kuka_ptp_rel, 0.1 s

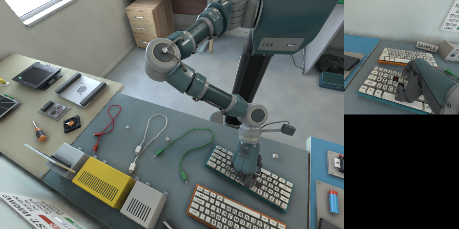R joints 90 35 -120 117 -160 65 -34, 540 -19 40, 25 42 -87, 90 -43 5, 17, tips 15 22 110, 18 64 108, 6 43 74, -10 40 66, -21 40 60. Torso joints 659. Base. Camera 726 -189 629, -55 -23 -80, -24 96 -12

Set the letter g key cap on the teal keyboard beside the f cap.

PTP_REL {A1 -0.38, A2 1.50, A3 0.50, A4 2.24, A5 0.61, A6 5.13, A7 3.45}
GRIP(12.5)
SET_thumb({thumb_x 0.5, thumb_y 3.3, thumb_z -0.8})
